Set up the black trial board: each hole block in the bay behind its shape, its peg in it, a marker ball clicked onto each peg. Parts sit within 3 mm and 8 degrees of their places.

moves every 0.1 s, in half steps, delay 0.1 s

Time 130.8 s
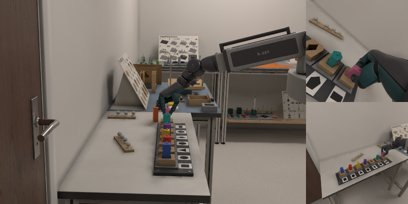C513 R518606680495600498400495501011t515534621i523561623m507561622r492529564l483531557e570551675

R498512501
R498510501
R498510501
hold
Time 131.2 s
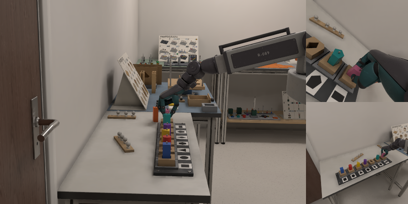C513 R518608680495600498400495501011t515535621i523561623m507560622r492529564l483531557e570553675

hold
Rt500511496i499494498m499493497
R498502501t500504499i500498500m500498499r500500499
Rt500499500i500501500m500501500r500500501l500500501
Rr499500500l499500500
R500500500t500499500i500501500m500501500r500500499l500500499
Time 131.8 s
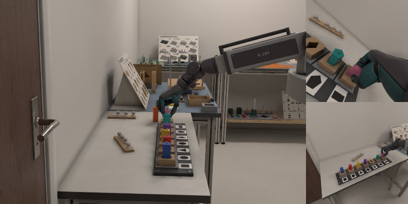C513 R518608680495600498400495501014t515533622i524562623m507562623r492529565l483531557e570553675

R500496500t500499500i500501500r500500499l501500500
R498480501t500497500i500506501m500503500l501500500
R498460501t500495500i500506500m500505500r500500503l500499504
R498442501i500504500l500500505
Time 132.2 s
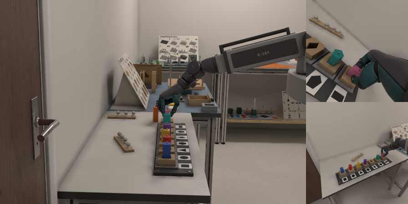C513 R519604680495600499400495501021t515530622i524567623m507565623r492529565l483531557e571549675

R497436504t500499500i500498499m500501500r499502509l500500506
R493458517499498498500t500497500i500501499m500503500l500501509
R485484534499494498500t500495500i500505500m499505500r500501504
R471498560501490497500r500501503l500500505
